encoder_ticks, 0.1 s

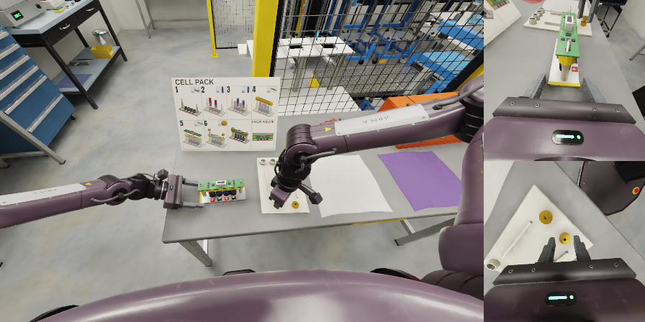R joints 103 40 -126 118 -61 -4 -61, 384 -168 39, 0 0 -100, -71 70 0, 36. L joints 75 56 -121 93 -5 40 -133, 445 115 17, 1 -89 -45, -100 -1 0, 74. Torso joints 770. Base. Head -6 53. Camera 130 -7 623, 60 -6 -80, -10 -100 0
3217,2507,617,3396,1351,2000,1352,36,2904,2691,669,3103,1994,2500,540,74,770,0,0,2048,1984,2647

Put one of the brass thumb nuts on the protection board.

3182,2513,638,3385,1342,1980,1340,36,2904,2691,669,3103,1994,2500,540,74,770,0,0,2048,1984,2647
